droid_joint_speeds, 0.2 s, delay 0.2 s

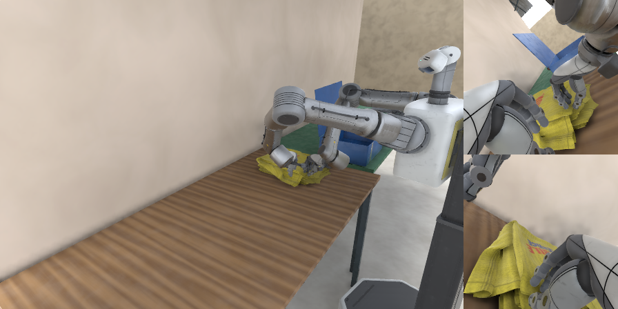R joints 101 4 -111 98 -135 96 -38, 552 63 67, 43 -12 -90, 86 -24 44, 8, tips 17 39 134, 26 64 136, 6 64 135, -12 68 132. L joints 97 78 -127 111 -134 -20 -141, 531 223 132, 21 -37 -91, -45 78 -42, 30, tips 15 -28 134, 25 -74 135, 6 -74 136, -12 -74 131. Torso joints 718. Base. Camera -309 1283 741, 72 -59 -36, -64 -77 -2

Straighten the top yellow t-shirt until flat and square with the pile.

[0.02, 0.21, 0.09, 0.11, 0.09, -0.28, -0.16, 0.72, 0.000, 0.000, 0.000, 0.000, 0.000, 0.000, 0.000, 0.000, 0.000, 0.000, 0.000, 0.000, 0.00, 0.00, 0.00, 0.00, 0.00, 0.00, 0.00, 0.71, 0.000, 0.000, 0.000, 0.000, 0.000, 0.000, 0.000, 0.000, 0.000, 0.000, 0.000, 0.000, 0.000, 0.000, 0.000, 0.00]
